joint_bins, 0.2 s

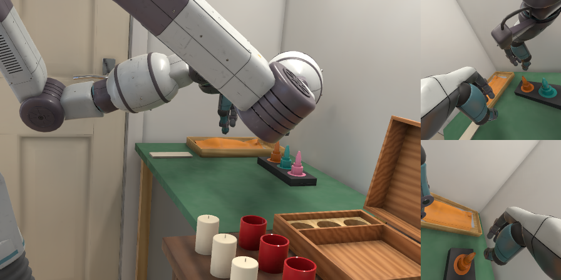R joints 52 32 -44 83 43 -46 1, 850 -144 929, 27 5 -96, 82 52 26, 26, tips 21 35 153, 30 81 155, 6 81 154. L joints 39 9 -49 102 -20 -95 69, 683 -45 932, 26 4 -96, -88 -41 -25, 27, tips 21 -34 153, 30 -82 155, 6 -81 155. Torso joints 556. Base. Camera -432 -942 1198, 74 64 -22, 66 -74 8

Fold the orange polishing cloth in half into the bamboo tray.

done
